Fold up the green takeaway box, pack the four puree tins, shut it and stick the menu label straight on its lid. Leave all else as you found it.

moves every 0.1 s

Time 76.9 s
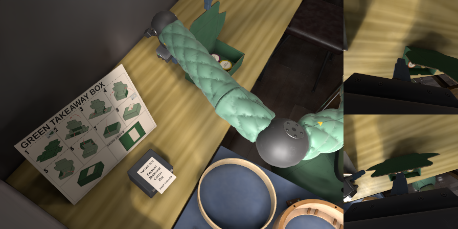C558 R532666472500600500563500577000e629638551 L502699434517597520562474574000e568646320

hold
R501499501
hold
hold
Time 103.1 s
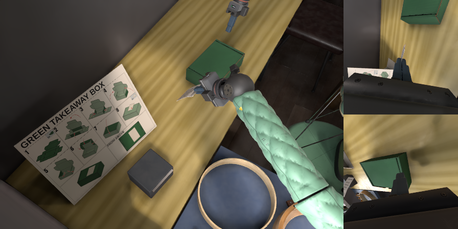C558 R562711492474591467556542571000e666676597 L522699401451571551554571455000e610667261

L525499547
L525499548500499500500
L524499547e469478531
L525499548e469478533
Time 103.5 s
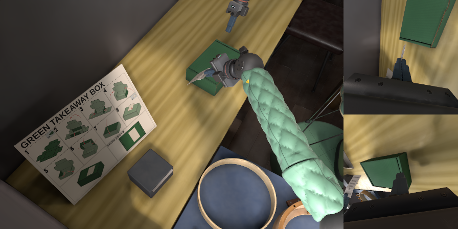C558 R562711491474591467556542571000e666676597 L532699422450571551555571455000e598658272

L525499548e468480537
L526500549e467481542
L525499548e469480543
L525499547500499500500e470482544
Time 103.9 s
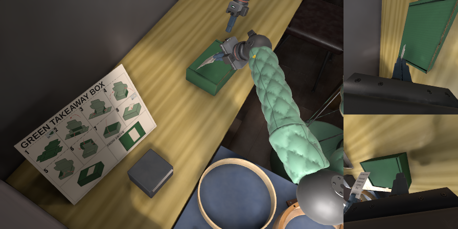C558 R562711491474591467556542571000e666676597 L543700443450571550555570455000e585649288

L525499547e470484549
L523499544e473488547
L519499536e479490540
L513499524501500500500e487492529
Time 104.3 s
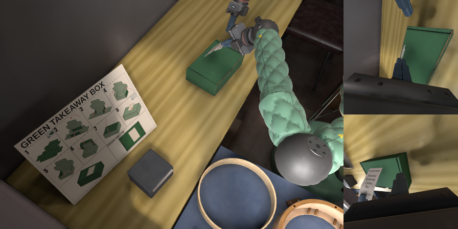C558 R562711492474591467556542571000e666676597 L552700460450571550556570456000e575643307

L506498511e493498515
L503498503
hold
hold
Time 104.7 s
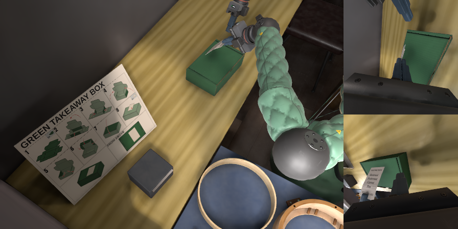C558 R562711491474591467556542571000e666676597 L553700462450570551556571456000e574641310

hold
hold
R496500494 L501503500
R491502487 L501507500
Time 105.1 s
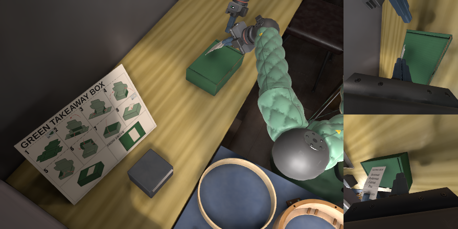C558 R560711490474591467556542571000e665676596 L553701462450570551556571456000e574642310

R486504482 L502509498
R482505480 L504509497
R482504478e475501482 L508510495
R482504478 L512512492
